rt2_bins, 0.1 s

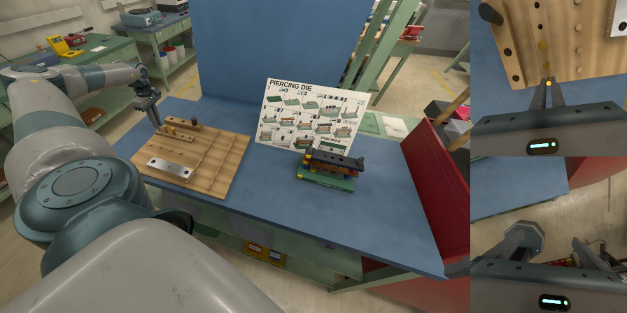R 439 -282 233, 0 0 -100, 0 -100 0, 128. L 383 823 69, 0 0 -100, -92 -38 0, 13. Base. Head 42 48. Camera 112 55 637, 49 44 -75, 67 -74 0

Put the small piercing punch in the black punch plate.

0 128 128 128 128 128 128 0 129 127 138 128 128 128 254 128 128 128 128 128
